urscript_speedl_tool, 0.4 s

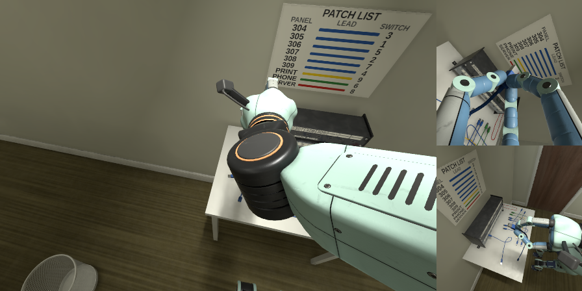R 106 257 338, 21 30 93, 88 -47 -4, 5, tips 0 -13 146, 3 2 142, -12 10 147. Base. Camera 758, 0 79 62, 100 0 0

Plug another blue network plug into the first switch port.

speedl(in_tool([0.000, 0.000, 0.000, 0.00, 0.00, 0.00]), a=5)
rq_move(255)
set_thumb([0.000, 0.000, 0.000])
set_index([0.002, 0.000, 0.000])
set_middle([-0.002, 0.000, 0.001])
set_base([0.000, 0.000, 0.000])
